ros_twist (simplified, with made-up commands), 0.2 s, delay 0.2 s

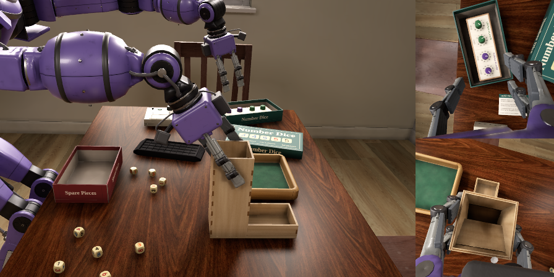R 751 -558 150, 57 -3 -82, -5 -100 0, 80. L 822 58 144, 27 7 -96, 24 -97 0, 80. Camera 626 -1226 532, 9 90 -43, 100 -9 4

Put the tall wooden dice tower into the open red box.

right_twist: {linear: {x: 0.000, y: -0.001, z: 0.056}, angular: {x: 0.00, y: 0.00, z: 0.00}}
right_gripper: {position: 0.060}
left_twist: {linear: {x: 0.000, y: 0.000, z: 0.000}, angular: {x: 0.00, y: 0.00, z: 0.00}}
left_gripper: {position: 0.080}
